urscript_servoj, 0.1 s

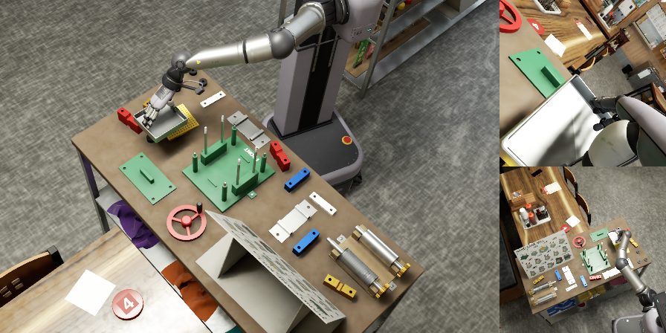R joints 119 47 -87 73 -85 49 121, 161 -741 117, 0 1 -100, 30 -95 -1, 81, tips 13 -5 105, 19 106 96, 3 107 102, -10 82 102. Torso joints 765. Base. Camera 1302 -1057 1646, -47 27 -84, 41 91 6
servoj([2.0772, 0.8261, -1.5123, 1.2680, -1.4760, 0.8601, 2.1106])
rq_move(0)
set_thumb([0.013, -0.005, 0.105])
set_index([0.019, 0.106, 0.096])
set_middle([0.003, 0.107, 0.102])
set_ring([-0.010, 0.082, 0.102])
set_torso([0.765])
set_base([0.000, 0.000, 0.0000])

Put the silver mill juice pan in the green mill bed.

servoj([2.0887, 0.7708, -1.5468, 1.3043, -1.4906, 0.8841, 2.1371])
set_thumb([0.014, -0.026, 0.095])
set_index([0.020, 0.111, 0.091])
set_middle([0.000, 0.123, 0.090])
set_base([0.000, 0.000, -0.0001])
